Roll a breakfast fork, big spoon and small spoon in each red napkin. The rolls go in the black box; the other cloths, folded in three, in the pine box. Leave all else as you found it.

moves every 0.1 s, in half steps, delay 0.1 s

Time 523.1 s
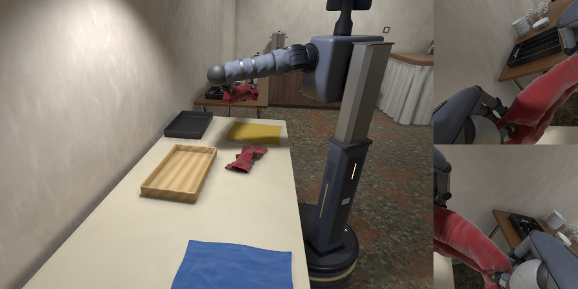C527 R552602666479597511439478576000t524541623i519555627m504541622r487547621l472549609e658562655 L517602644500597524537522410000t518453620i521435627m502451626r487433621l472431609e499554534

B501500513
B501500514
B501500514
B502500515
B502500516
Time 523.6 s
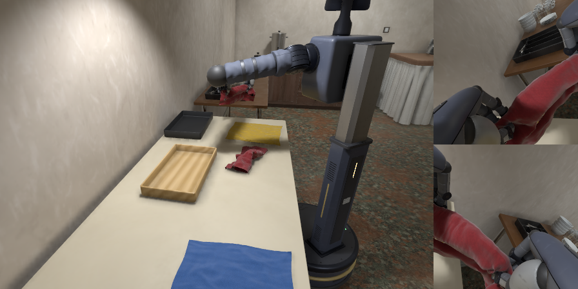C527 R546602662479597510435478573000t524541623i519555627m504541622r487547621l472549609e653562656 L512602639499597524541522412000t518453620i521435627m502451626r487433621l472431609e500554528

B502500517
B501500517
B501500517
B502500518
B502500518
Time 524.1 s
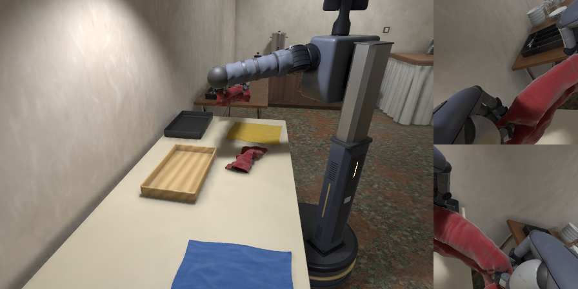C527 R538602657478597509431478569000t524541623i519555627m504541622r487547621l472549609e645562657 L505602631497597524547522414000t518453620i521435627m502451626r487433621l472431609e500554521

B502500518
B502500518
B502500519
B502500518
B501500518
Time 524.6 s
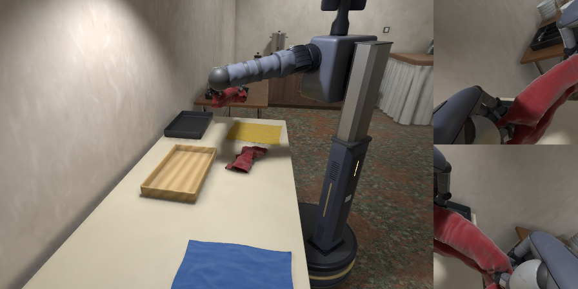C527 R530602651477597507426478564000t524541623i519555627m504541622r487547621l472549609e637562658 L499602623496597524552522418000t518453620i521435627m502451626r487433621l472431609e502554512

B501500517
B502500517
B502500516
B502500516
B501500515
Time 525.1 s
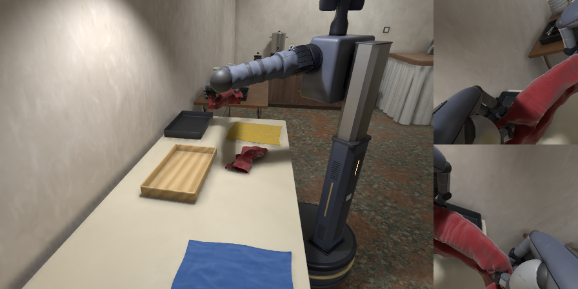C527 R523602644477597506422478559000t524541623i519555627m504541622r487547621l472549609e629562659 L494602615494597523557522421000t518453620i521435627m502451626r487433621l472431609e504554504

B501500514
B501500513
B502500512
B501500511
B501500510
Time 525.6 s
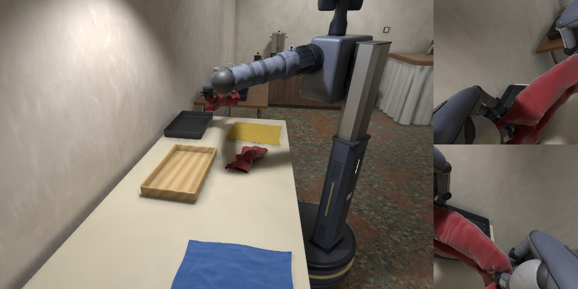C527 R518602639477597505420478555000t524541623i519555627m504541622r487547621l472549609e623562659 L490602608493597523561522424000t518453620i521435627m502451626r487433621l472431609e505554498

B501500509
B501500508
B500500507
B500500505
B501500504
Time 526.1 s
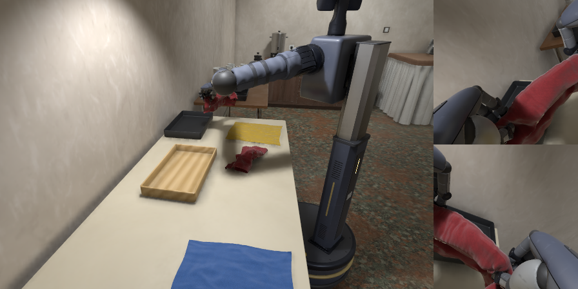C527 R515602636477597504418478553000t524541623i519555627m504541622r487547621l472549609e619562658 L488602604493597523564522426000t518453620i521435627m502451626r487433621l472431609e507554494

hold
hold
B500500501
hold
B500500503
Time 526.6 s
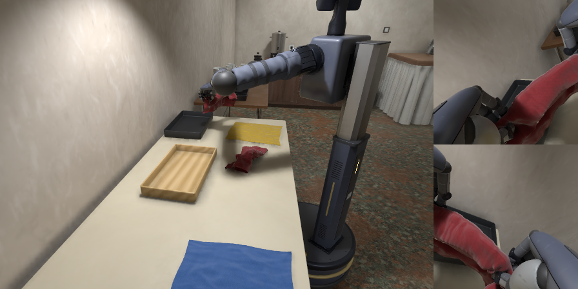C527 R514602635477597504418478552000t524541623i519555627m504541622r487547621l472549609e618562659 L488602603492597523564522427000t518453620i521435627m502451626r487433621l472431609e507554493

B500500504
B500500506
B501500507
B501500509
B501500510
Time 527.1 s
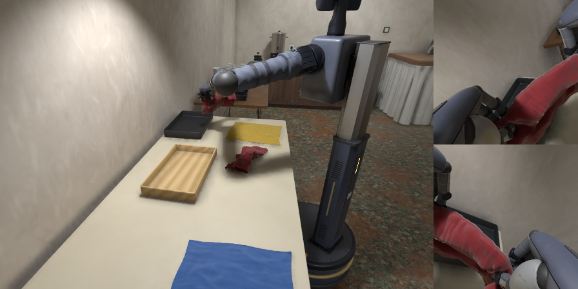C527 R512602633477597504417478551000t524541623i519555627m504541622r487547621l472549609e616562658 L487602600492597523565522428000t518453620i521435627m502451626r487433621l472431609e508554491

B501500511
B501500512
B501500513
B501500513
B502500514
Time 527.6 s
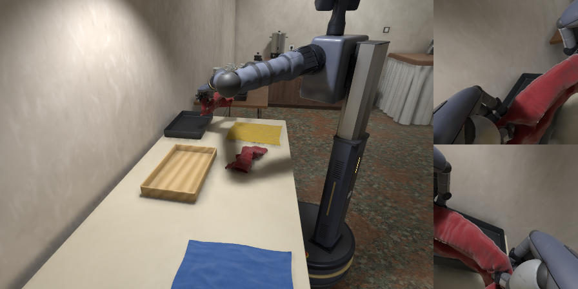C527 R508602628476597503414478547000t524541623i519555627m504541622r487547621l472549609e611562658 L484602594491597522569522431000t518453620i521435627m502451626r487433621l472431609e510554486

B502500515
B502500516
B501500517
B501500518
B502500518
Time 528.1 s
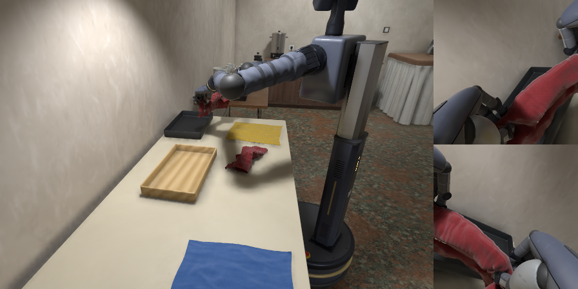C527 R503602621476597501412478542000t524541623i519555627m505541622r487547621l472549609e604562657 L481602586490597522572522435000t518453620i521435627m502451626r487433621l472431609e513554480

B502500518
B502500518
B502500518
B502500518
B501500518
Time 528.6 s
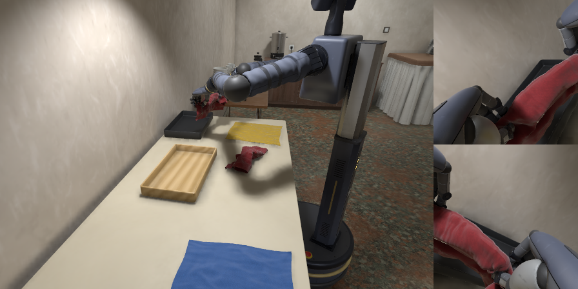C527 R498602612476597500409478536000t525541623i519555627m505540622r487547621l472549609e596562655 L478602576488597521577522440000t518453620i521435627m502451626r487433621l472431609e517554472

B501500518
B502500518
B502500518
B502500517
B502500516
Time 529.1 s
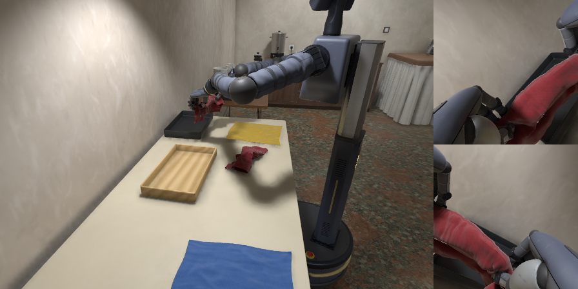C527 R493602603476597498407478530000t525541623i519555627m505540622r487547621l472549609e588562653 L476602566487597520581522445000t518453620i521435627m502451626r487433621l472431609e521554465

B502500515
B501500515
B501500514
B501500514
B501500513
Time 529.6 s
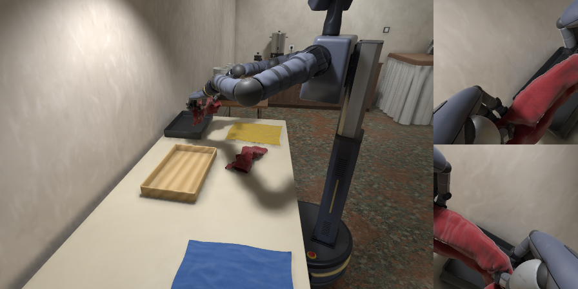C527 R490602596476597497406478525000t525541623i519555627m505540622r487547621l472549609e582562650 L474602558486597519583522450000t518453620i521435627m502451626r487433621l472431609e526554459

B501500511
B501500510
B501500509
B501500508
B501500506
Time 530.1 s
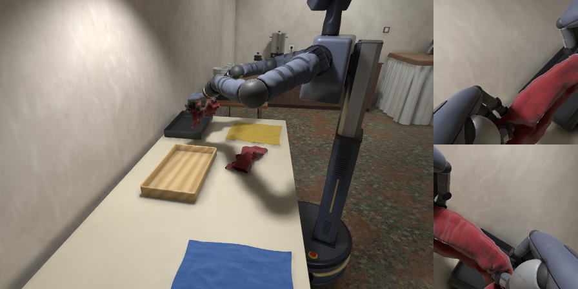C527 R487602591477597496405478521000t525541623i519555627m505540622r487547621l472549609e577562648 L474602552485597519585522453000t518453620i521435627m502451626r487433621l472431609e529554455

B501500505
B500500504
B500500503
hold
B501500508
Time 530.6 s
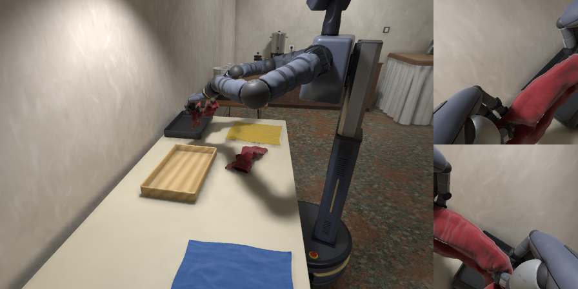C527 R486602588477597495404478519000t525541623i519555627m505540622r487547621l472549609e575562647 L473602549485597519586522454000t518453620i521435627m502451626r487433621l472431609e530554453

B502500523
R499500498 L499500498 B504500541
R499500494 L499500494500498500500 B505500552
B505500552
B504500541
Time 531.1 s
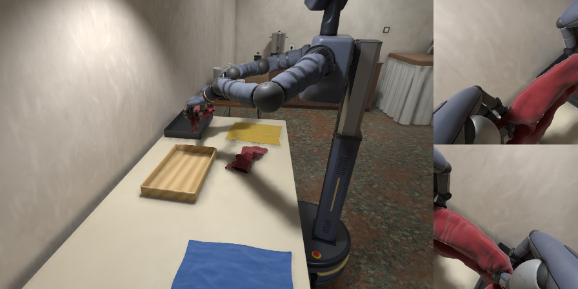C527 R481602571477597492403478507000t525541623i519555627m505540622r487547621l472549609e564563641 L473602530482597516591522466000t518453620i521435627m502451626r487433621l472431609e539554444

B502500522
R502498508
L502498508
L500498504
hold
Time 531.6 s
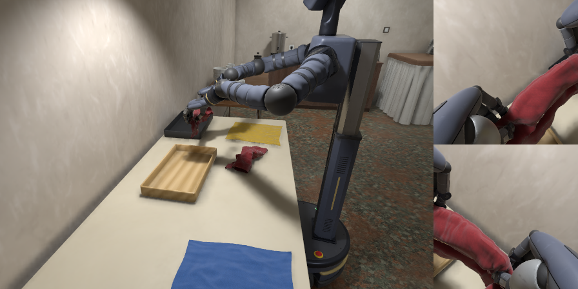C527 R479602563478597491402478502000t524541623i519555627m505540622r487547621l472549609e556563636 L474602522481597515593522471000t518453620i521435627m503451626r487433621l472431609e547554437

R501500497
hold
hold
hold
hold
